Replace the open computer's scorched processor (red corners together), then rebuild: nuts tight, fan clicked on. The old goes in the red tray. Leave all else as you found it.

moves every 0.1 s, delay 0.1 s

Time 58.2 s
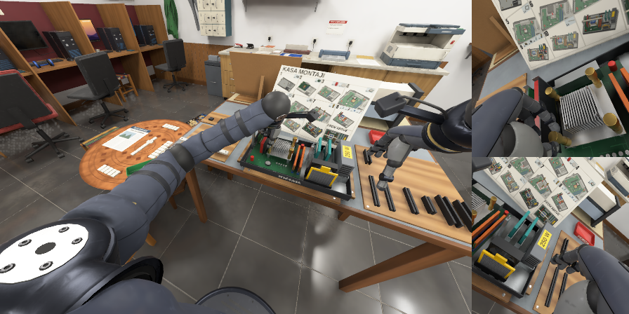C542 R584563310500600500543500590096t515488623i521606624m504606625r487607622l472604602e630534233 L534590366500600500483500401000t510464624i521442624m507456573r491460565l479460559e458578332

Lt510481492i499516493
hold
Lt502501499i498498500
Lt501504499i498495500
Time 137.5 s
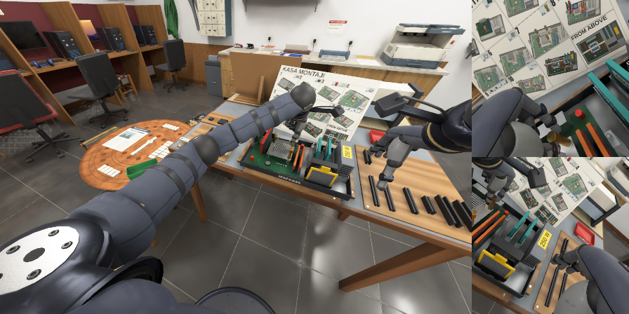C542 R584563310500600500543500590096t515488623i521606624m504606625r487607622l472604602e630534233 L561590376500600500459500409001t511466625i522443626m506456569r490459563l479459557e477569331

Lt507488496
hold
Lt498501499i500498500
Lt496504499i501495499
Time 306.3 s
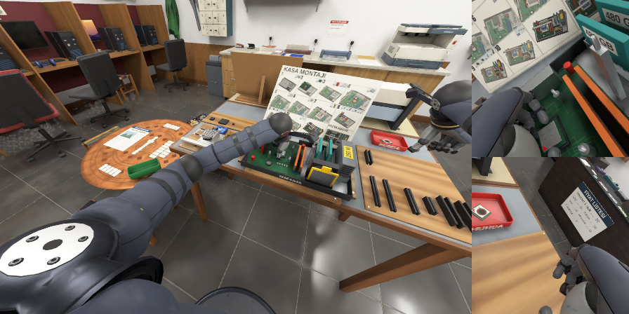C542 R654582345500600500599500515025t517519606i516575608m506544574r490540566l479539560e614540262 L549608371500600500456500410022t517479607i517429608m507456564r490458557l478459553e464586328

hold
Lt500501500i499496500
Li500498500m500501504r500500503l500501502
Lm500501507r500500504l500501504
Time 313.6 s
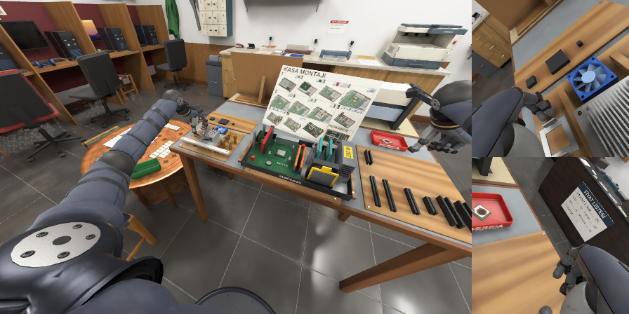C542 R654582345500600500599500515025t517519606i516575608m506544574r490540566l479539560e614540262 L455607415500600500459500409060t515489624i524414626m506413625r490459565l479461559e415578322

Lt500496500i500504500m500505500r500500501l500500501
Li500504500m500505500
Lt500496500i500505500m500505500
Lt500501500i500505500m500505500
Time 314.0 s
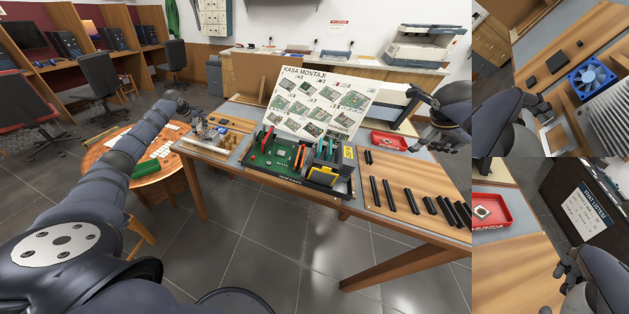C542 R654582345500600500599500515025t517519606i516575608m506544574r490540566l479539560e614540262 L455607415500600500459500409050t515485624i524419626m506419625r490460566l478461560e415578322

Li500505500m500499500
Lt500496500i500501500m500501500r500500499
Lt500490499i500501499m500502499r500500497l501500498
Lt501486498i500503499m500506499
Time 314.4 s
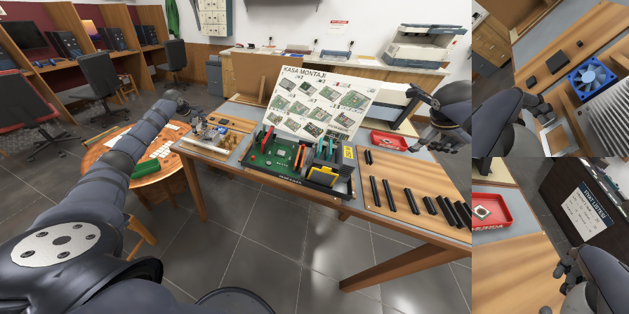C542 R654582345500600500599500515025t517519606i516575608m506544574r490540566l479539560e614540262 L455607415500600500459500409050t515486624i524421626m506420625r490460566l478461560e415578322

L500499500t501488499r500500497l501500497
L500496500t501489499i499507500m500507499r500500497l501500497
L500491500
L500488500r500500497l501500498
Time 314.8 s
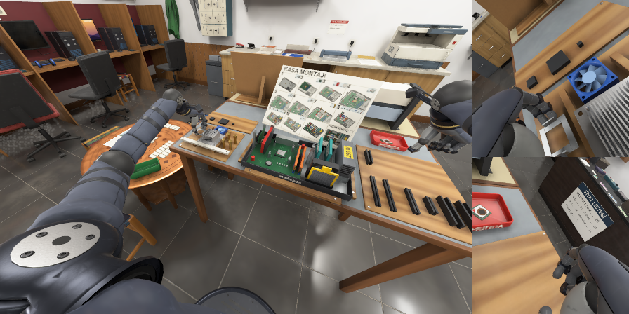C542 R654582345500600500599500515025t517519606i516575608m506544574r490540566l479539560e614540262 L455606415500600500459500409048t515484624i524421625m507421625r490460562l479461556e415578323

L500487500r500500497l500500498
L500492499
Li500505499r500499497l500500498
hold
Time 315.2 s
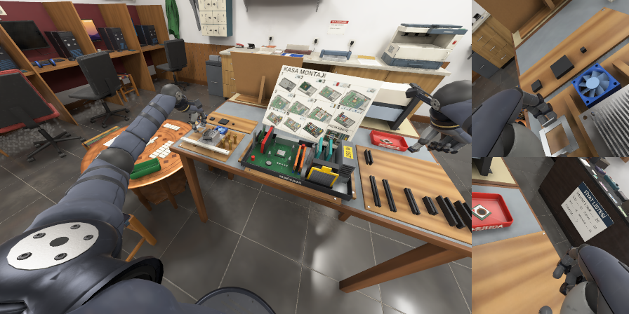C542 R654582345500600500599500515025t517519606i516575608m506544574r490540566l479539560e614540262 L455602415500600500459500409047t515484624i524421626m507421625r490460559l479461554e415576323

hold
L504486498500502500500r500499498l500499499
L510473495500505500500
L521465490500510500500
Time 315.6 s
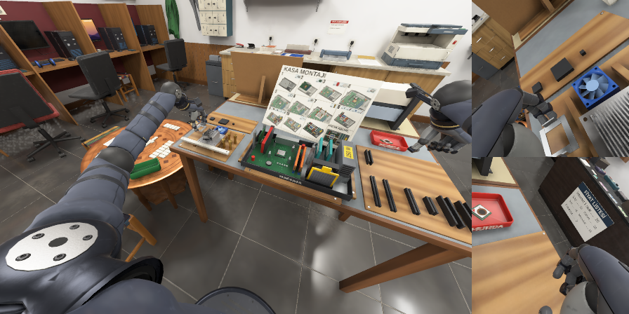C542 R654582345500600500599500515025t517519606i516575608m506544574r490540566l479539560e614540262 L456599415500600500457500410047t515484624i524421625m507421625r490459557l479460552e415576323

L531466485500515501500r499499499l500499499
L536471483500517500500
L537477482500518500500
L538482482500519500500
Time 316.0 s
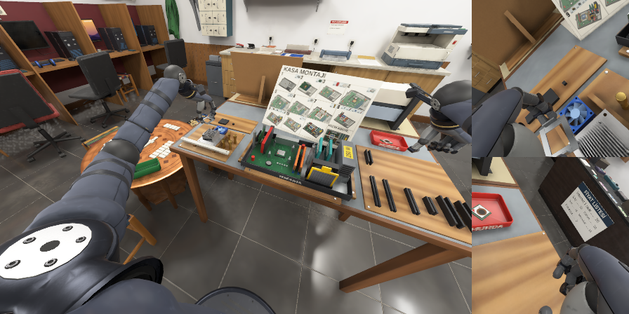C542 R654582345500600500599500515025t517519606i516575608m506544574r490540566l479539560e614540262 L469585409500600500438500421047t515484624i524421625m507421625r490458556l478459551e419571327

L537484482500519500500
L537487482499518500500
L538489482500518500500
L538491482500518500500
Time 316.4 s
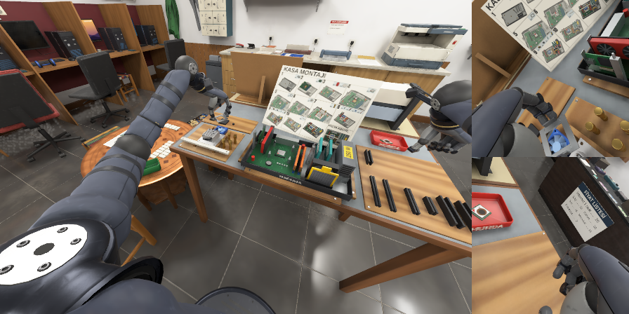C542 R654582345500600500599500515025t517519606i516575608m506544574r490540566l479539560e614540262 L485579401499600500419500441047t515484624i524421625m507421625r489458556l478459551e427570330

L537492481500518500500e519494507
L537493482500518499500
L537494482499518499500
L537496482499518500500
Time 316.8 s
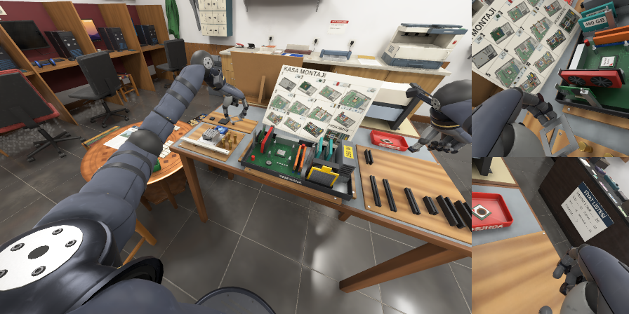C542 R654582345500600500599500515025t517519606i516575608m506544574r490540566l479539560e614540262 L502575393500600501406500465047t515484624i524421625m507421625r489458556l478459551e435567333

L537498482500518500500
L537499482500518500500
L538500481500519500500
L537502482500518500500
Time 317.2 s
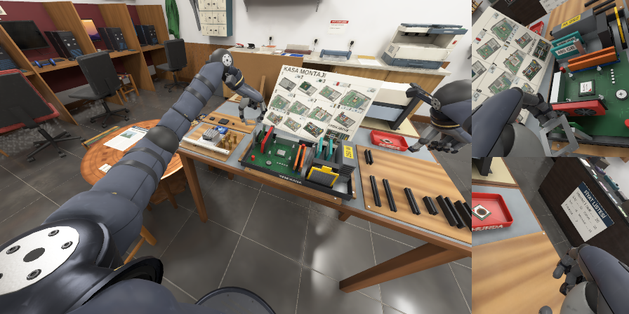C542 R654582345500600500599500515025t517519606i516575608m506544574r490540566l479539560e614540262 L520575384500600501400500496047t515484624i524421625m507421625r489458556l478459551e451565336

L537504482500518499500
L537507482500518499500
L537510482500518500500
L537516482500518500500
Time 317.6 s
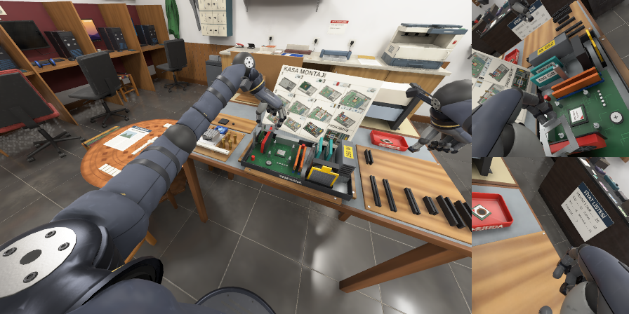C542 R654582345500600500599500515025t517519606i516575608m506544574r490540566l479539560e614540262 L534577378500600501402500520047t515484624i524421625m507421625r489458556l478459551e461564335

L536523483500517500500
L526529487500513500500
L515531492500507500500
L505528497500503499500
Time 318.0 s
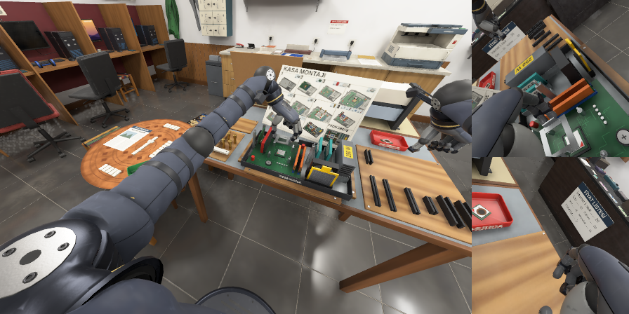C542 R654582345499600500599500515025t517519606i516575608m506544574r490540566l479539560e613540262 L547588371500600500409500541047t515484624i524421625m507421625r489458556l478459551e473565333

L501523500
L499520500
L500517500
L500511500
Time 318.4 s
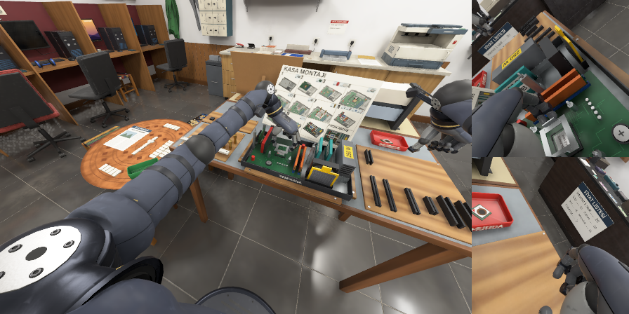C542 R654582345500600500599500515025t517519606i516575608m506544574r490540566l479539560e614540262 L548598371501600500409500542047t515484624i524421625m507421625r489458556l478459551e474570332

hold
hold
hold
L498502499500500501500
L497504498500499501500
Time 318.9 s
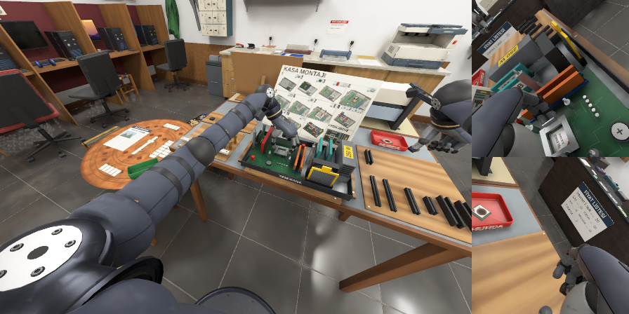C542 R654582345500600500599500515025t517519606i516575608m506544574r490540566l479539560e614540262 L548600371501600500409500542047t515484624i524421625m507421625r489458556l478459551e474572331

L498504498500499501500
L499501499
hold
hold
L501501500
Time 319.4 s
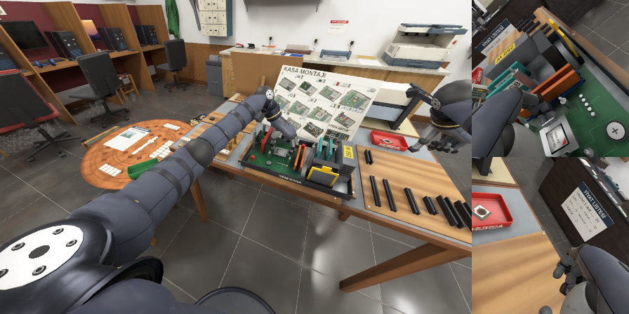C542 R654582345500600500599500515025t517519606i516575608m506544574r490540566l479539560e614540262 L547601370499600500409499541047t515484624i524421625m507421625r489458556l478459551e473573331

hold
L501502500
L501502501
hold
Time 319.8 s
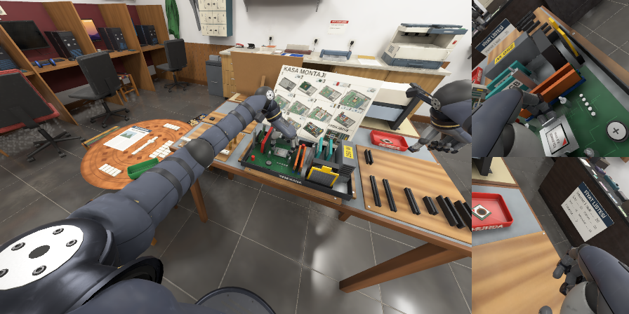C542 R654582345500600500599500515025t517519606i516575608m506544574r490540566l479539560e614540262 L548602371499600500409499541047t515484624i524421625m507421625r489458556l478459551e473573331

L501501500
L501502500
hold
L500502500
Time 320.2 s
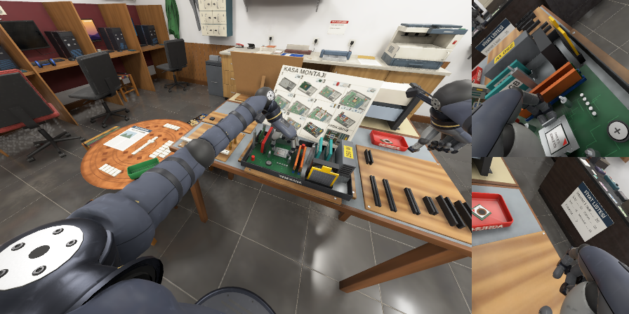C542 R654582345500600500599500515025t517519606i516575608m506544574r490540566l479539560e614540262 L548602371499600500409499541047t516484624i524421625m507422625r489458556l478459551e474573331

L500502500
L500502500
hold
hold
hold
L500502501
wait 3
L500500500
hold
hold
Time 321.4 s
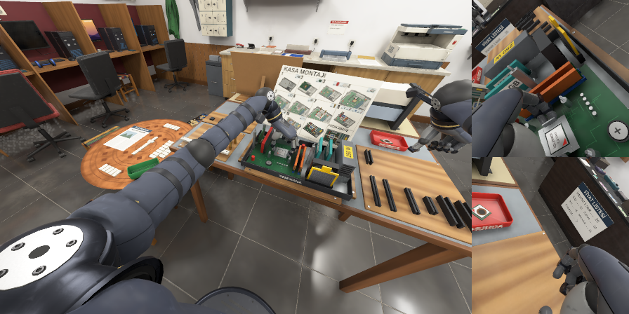C542 R654582345500600500599500515025t517519606i516575608m506544574r490540566l479539560e614540262 L548602371499600501409499541047t516484624i524421625m507422625r489458556l478459551e474573331

hold
L500500500t500493499i499503500m500503499
L500500500t500499500i500501500m500501500
L500501500t500501500i500499500m500499500
Lt500503500i500497500m500498500
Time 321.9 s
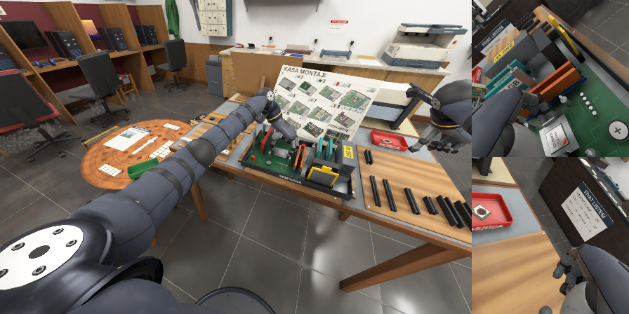C542 R654582345500600500599500515025t517519606i516575608m506544574r490540566l479539560e614540262 L548602371499600500409499541049t516485624i524421625m507421625r489458556l478459551e474573331

Li500497500m500497500
hold
Lt500501500i500499500m500499500r500501502l500500502
L500499500i500501500r501503503l501502503
L500496500t499501500i500501500r500501506l501502505
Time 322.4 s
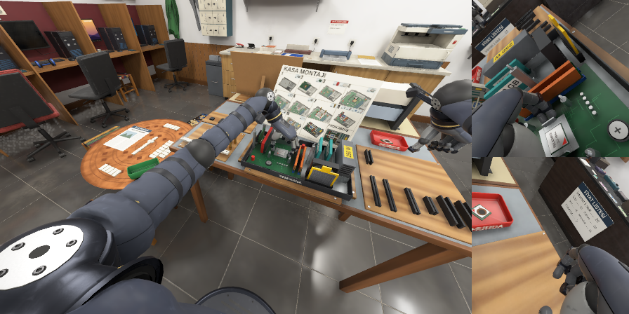C542 R654582345500600500599500515025t517519606i516575608m506544574r490540566l479539560e614540262 L548603371499600500409499541054t516487624i524418625m507418625r490458557l478459552e474573331

L500488500r500501504l501501503
L500480500r500500503
L500475500r500500502l500500502
L500473500r500500502
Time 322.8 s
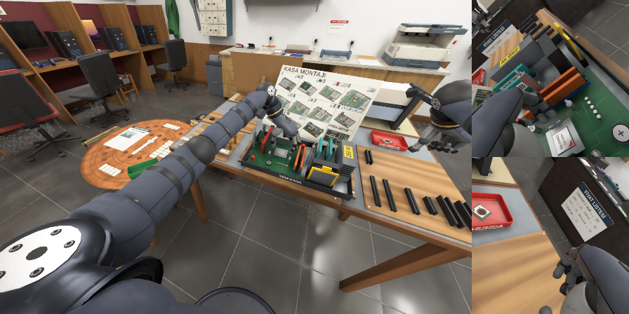C542 R654582345500600500599500515025t517519606i516575608m506544574r490540566l479539560e614540262 L548597371499600500409499541054t515488624i524419625m507418625r490460562l479461556e474571331

L500475500r500500502
L500481499r500500502l501500502
L500490499r500500502
Lr500500502
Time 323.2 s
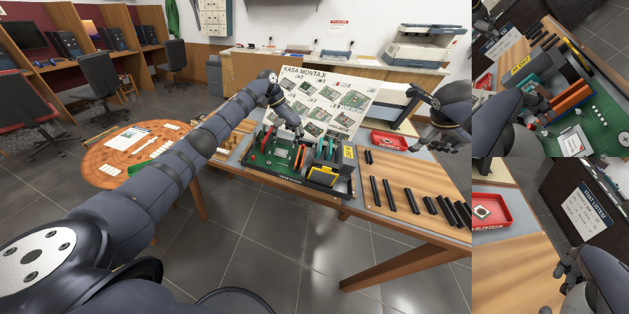C542 R654582345500600500599500515025t517519606i516575608m506544574r490540566l479539560e614540262 L548587371499600500409499541055t515488624i524419625m507418625r490460565l479461559e476565332

Ll500500501
hold
L497497501500499500500t500507500i500493500m500493500
L492488503500496500500t500510500i500490500m500490500
L485481505500491499500
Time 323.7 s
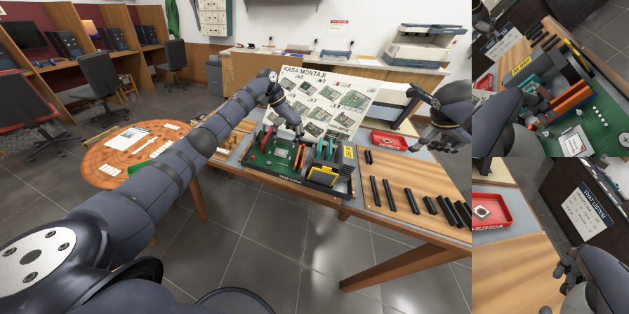C542 R654582345500600500599500515025t517519606i516575608m506544574r490540566l479539560e614540262 L548587371499600500409499541057t515489625i524418625m507417625r490460566l479461559e475565332

L476482508500486499500
L471487510500484500500
L470490511500483500500
L470493511500483500500
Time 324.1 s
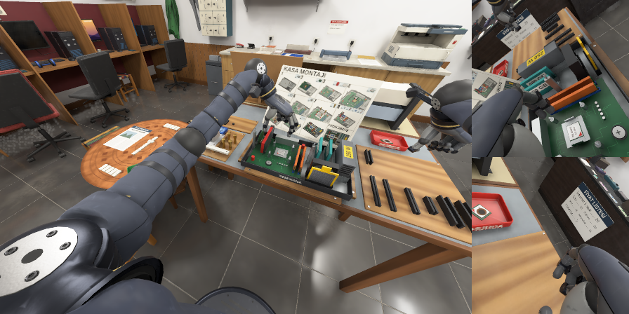C542 R654582345500600500599500515025t517519606i516575608m506544574r490540566l479539560e614540262 L539580374500600501403500524074t515498625i524409625m507408625r490460566l479461559e466566334

L470494511500483500500
L470496510500482500500
L470497510499482500500e471505499
L470498511499483500500e471503498
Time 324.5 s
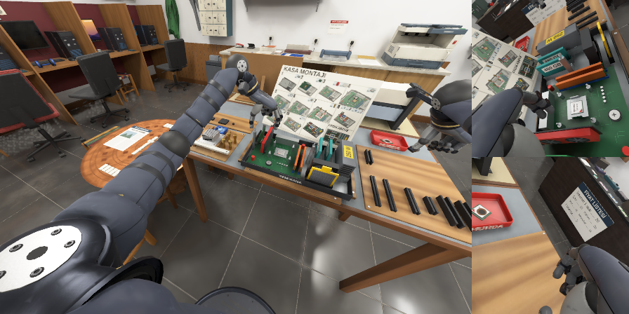C542 R654582345499600500599501515025t517519606i516575608m506544574r490540566l479539560e614540262 L526577379500600501400500497074t515498624i524409625m507408625r490460566l479461559e453570335

L470499511500483500500
L470500510500483501500
L470500510500483500500
L471500511500483500500
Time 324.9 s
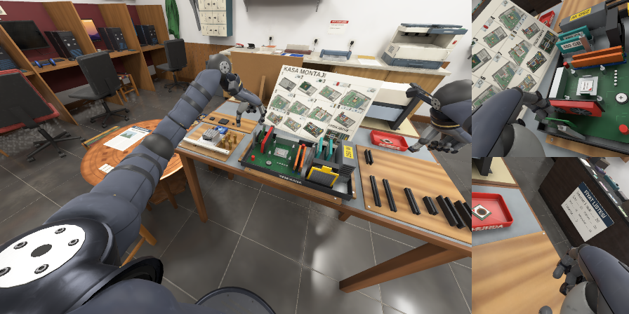C542 R654582345499600500599500515025t517519606i516575608m506544574r490540566l479539560e614540262 L513577383500600500404500472074t515498624i524409625m507408625r490460566l479461559e442571333

L470502511500483500500
L470503511500483500500
L470504510500482500500
L470505510500482501500
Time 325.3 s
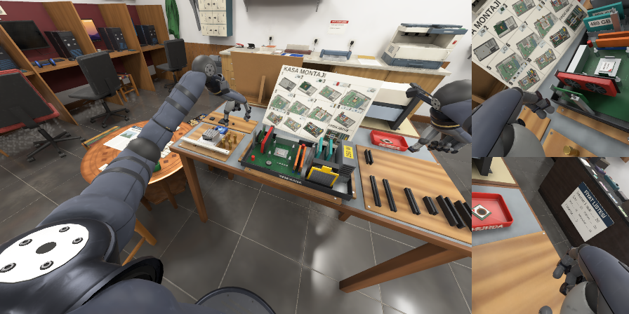C542 R654582345499600500599500515025t517519606i516575608m506544574r490540566l479539560e614540262 L500578388500600500414500448074t515498624i524409625m507408625r490460566l479461559e432573331

L470507510500483501500
L471508511500483500500
L470510511500483500500
L470512511501483500500
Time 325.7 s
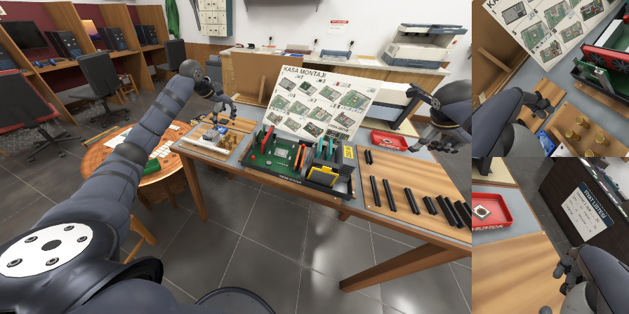C542 R654582345499600500599500515025t517519606i516575608m506544574r490540566l479539560e614540262 L487580393500600500431500428074t515498624i524409625m507408625r490460566l479461559e423575328

L470517510501483500500
L474522509500485500500
L482524506500489501500
L489522504500493501500
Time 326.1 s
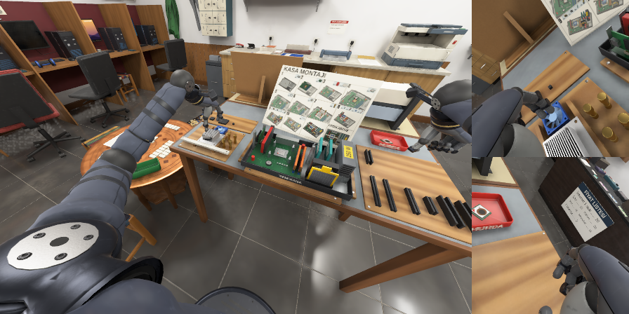C542 R654582345500600500599500515025t517519606i516575608m506544574r490540566l479539560e614540262 L475587397500600500451501413074t515498624i524409625m507408625r490460566l479461559e416577323

L496512501
L499503500
hold
hold
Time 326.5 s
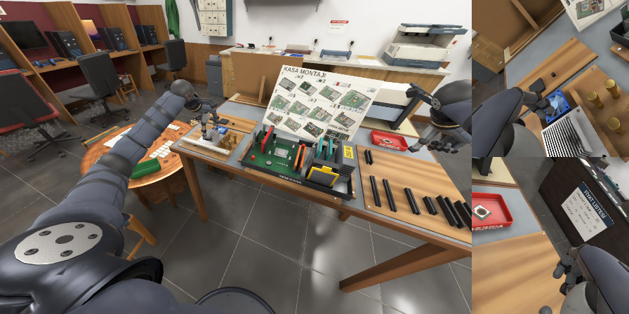C542 R654582345500600500599500515025t517519606i516575608m506544574r490540566l479539560e614540262 L472593398500600501456500410074t515498624i524409625m507408625r490460566l479461559e414579321

L500507500
L500514500499501500500
L500517500
L501514500
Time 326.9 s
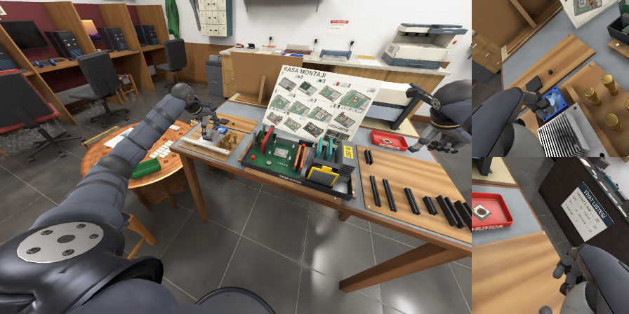C542 R654582345500600500599500515025t517519606i516575608m506544574r490540566l479539560e614540262 L472597398499600500456499410074t515498624i524409625m507408625r490460566l479461559e413580321

L501508500
L500502500
hold
hold
Lt500496500i500504500m500504500
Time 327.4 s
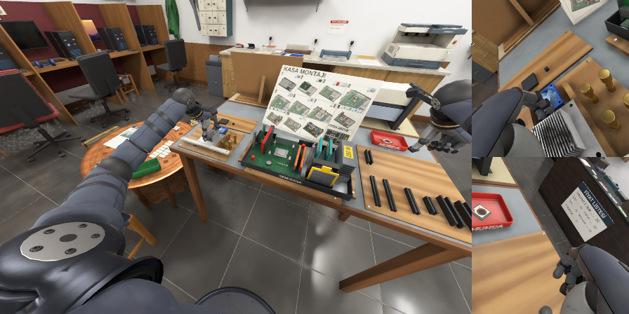C542 R654582345500600500599500515025t517519606i516575608m506544574r490540566l479539560e614540262 L472600398500600500456499410074t515498624i524409625m507408625r490460566l479461559e413582320

Lt500495500i500505500m500505500
Li500505500
Lt500496500i500505500m500505500
Lt500496500i500505500m500505500
Lt500496500i500505500m500505500
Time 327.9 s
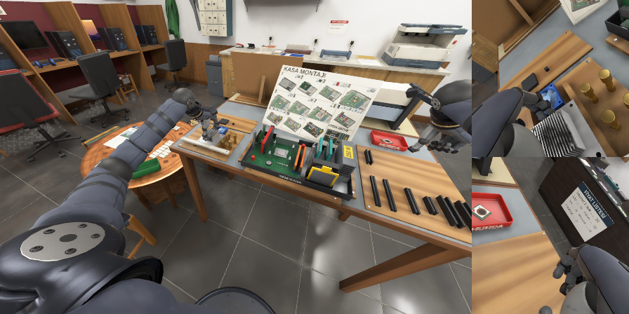C542 R654582345500600500599500515025t517519606i516575608m506544574r490540566l479539560e614540262 L472600398500600500456499410064t515493624i524415625m507414625r490460566l479461559e413582320

Lt500496500i500505500m500505500
Lt500496500i500501500m500505500
L500500499t500501500i500499500m500505500
Lt500493500i499504500m500503500
Lt501479497i499511499m499509498r500499498l500499498
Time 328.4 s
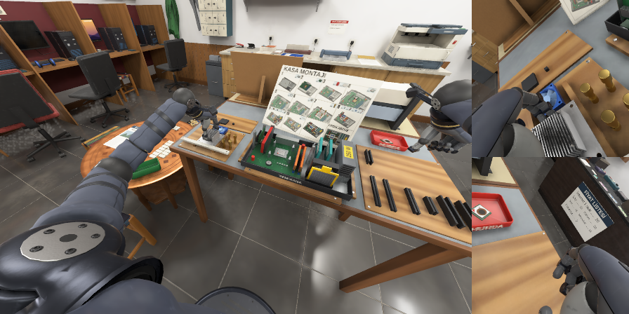C542 R654582345500600500599500515025t517519606i516575608m506544574r490540566l479539560e614540262 L472600398500600500456499410056t515490624i524418625m507420626r490460566l479461559e413582320

Lt502465493i499517498m499515496r500500497l501500497
Lt503463491i499517497m499517495
L500496500t503463490i499520496m500519494r500500497l501499497
L500491500r500500497l501500498
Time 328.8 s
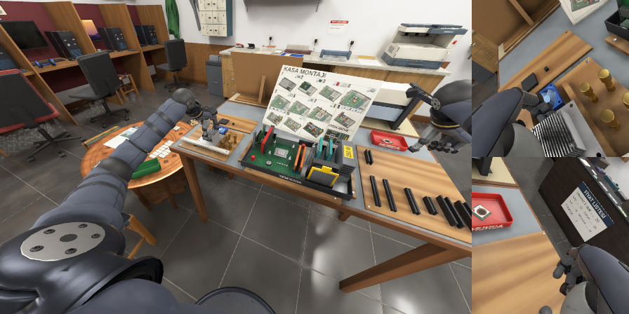C542 R654582345500600500599500515025t517519606i516575608m506544574r490540566l479539560e614540262 L472600398500600500456499410052t515487624i524420625m506420625r490460563l479461557e413582320

L500486500i498520496l500500498
L501485500m499519495r500500497l500500498
L501489500
Lr500499497l500499498
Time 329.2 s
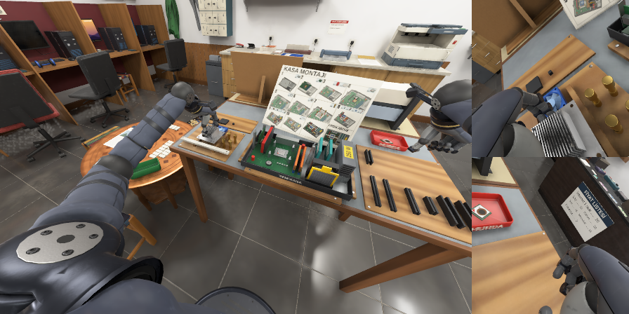C542 R654582345500600500599500515025t517519606i516575608m506544574r490540566l479539560e614540262 L472595398500600500456500410052t515487624i524421625m507420625r490460560l479460554e414580321

hold
hold
L503486498r500499498l500499499
L507473497
L519465493
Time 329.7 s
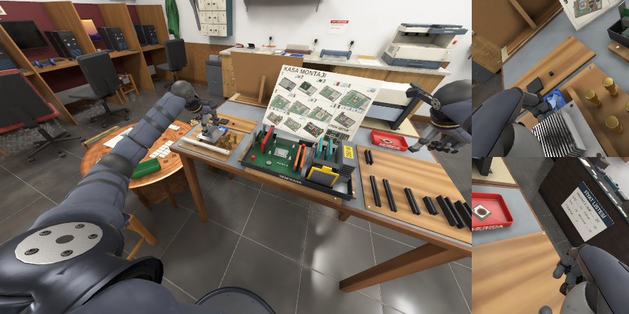C543 R654582345500600500599500515025t517519606i516575608m506544574r490540566l479539560e614540262 L472593398499600499456499410052t515487624i524421625m507421625r490459557l479459552e415579322

L530465489500499500500r499498499l500499499
L538468486
L543474485
L546480484
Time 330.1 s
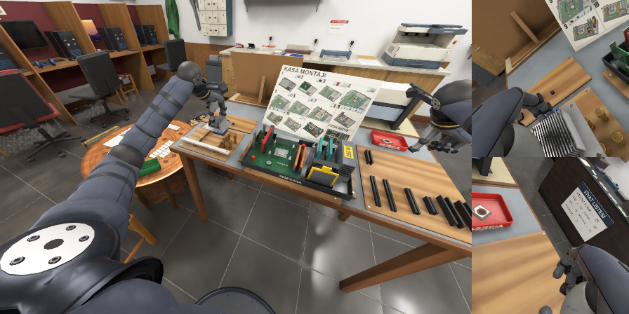C542 R654582345500600500599500515025t517519606i516575608m506544574r490540566l479539560e614540262 L484579394500600500456500410052t515487624i524421625m507421625r490457556l478458551e423575328

L547484483e531491511
L548488483500499500500
L548491482
L549495482
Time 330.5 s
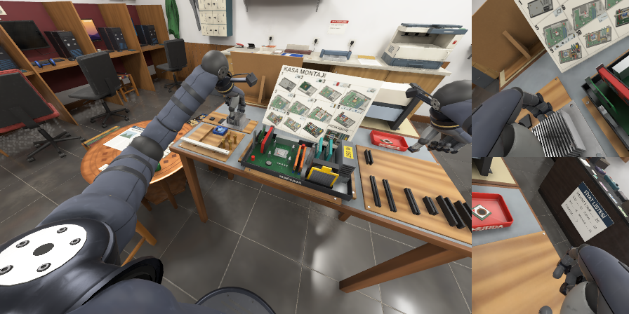C542 R654582345500600500599500515025t517519606i516575608m506544574r490540566l479539560e614540262 L504572387500600500457499410052t515487624i524421625m507421625r490457556l478458551e437571333

L549498483500500499500
L549501483
L549504482500499500500
L548509482500499500500
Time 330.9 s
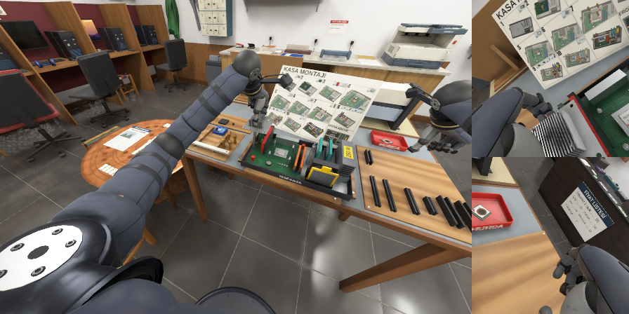C542 R654582345500600500599500515025t517519606i516575608m506544574r490540566l479539560e614540262 L525572380500600499457499410052t515487624i524421625m507421625r490457556l478458551e453570334

L545515483
L537522487
L528528490
L515527494e505512496
